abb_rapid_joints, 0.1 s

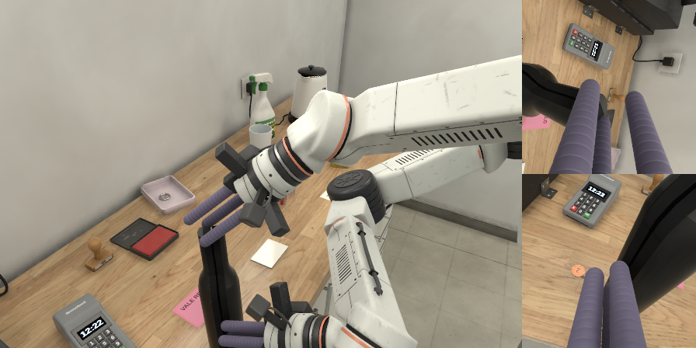R joints 65 10 106 86 -59 147 -33, 735 -56 131, 68 -58 -45, 4 -59 81, 9. L joints 138 -2 46 84 -71 -41 -4, 757 -115 310, 73 -19 -66, 65 -10 75, 29. Torso joints 795. Camera 787 349 680, -21 -83 -52, -97 25 0
T_ROB_R: MoveAbsJ [65.4,9.5,106.1,85.6,-59.5,147.4,-33.3], vmax, fine, tool0;
T_ROB_R: g_MoveTo 8.8;
T_ROB_L: MoveAbsJ [138.0,-1.6,45.8,83.8,-70.8,-41.2,-4.1], vmax, fine, tool0;
T_ROB_L: g_MoveTo 28.8;
Set_torso [794.5];

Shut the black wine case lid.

T_ROB_R: MoveAbsJ [65.4,9.5,106.2,85.5,-59.4,147.4,-33.3], vmax, fine, tool0;
T_ROB_R: g_MoveTo 0.0;
T_ROB_L: MoveAbsJ [138.8,-2.7,45.0,84.9,-71.7,-41.0,-2.4], vmax, fine, tool0;
T_ROB_L: g_MoveTo 17.5;
